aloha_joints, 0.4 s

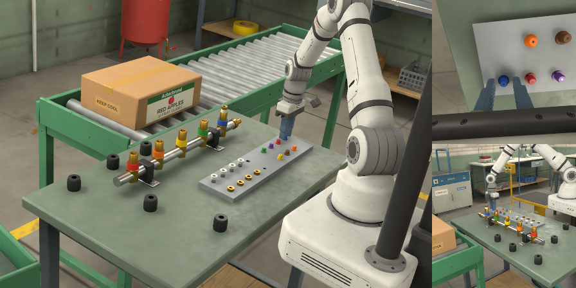R joints 39 43 101 0 36 -42, 490 -344 36, 0 0 -100, -5 100 0, 28. Torso joints 520. Base. Camera -378 1245 866, 52 -73 -45, -77 -63 12
[0.676, 0.755, 1.756, 0.007, 0.632, -0.735, 0.26, 0.520, 0.000, 0.000, 0.000]

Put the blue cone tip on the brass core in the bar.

[0.676, 0.761, 1.756, 0.007, 0.624, -0.735, 0.26, 0.520, 0.000, 0.000, 0.000]
